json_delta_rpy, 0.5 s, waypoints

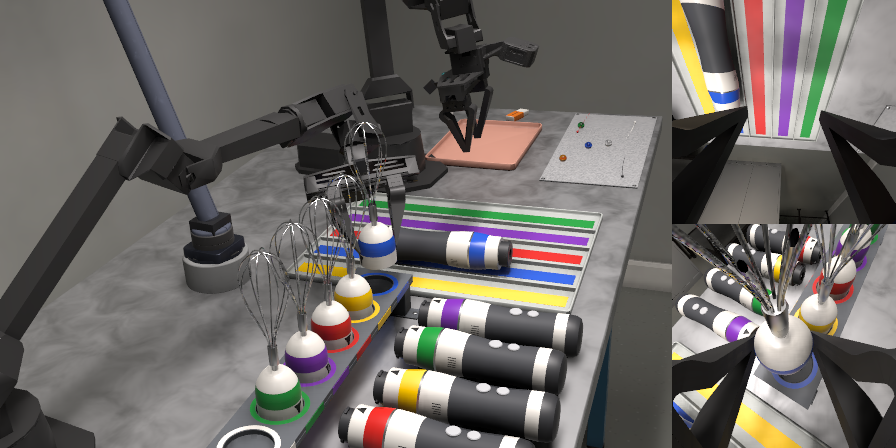R 288 -21 120, 46 -52 -71, -79 -61 -7, 46. L 306 276 164, 16 0 -99, -12 99 -2, 66. Camera 751 -864 588, -48 77 -41, 87 49 -8

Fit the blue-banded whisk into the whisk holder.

{"right": {"position": {"x": -6.8, "y": 2.8, "z": -24.9}, "rotation": {"roll": -0.6, "pitch": 1.9, "yaw": -0.2}, "grip": 0.63}}
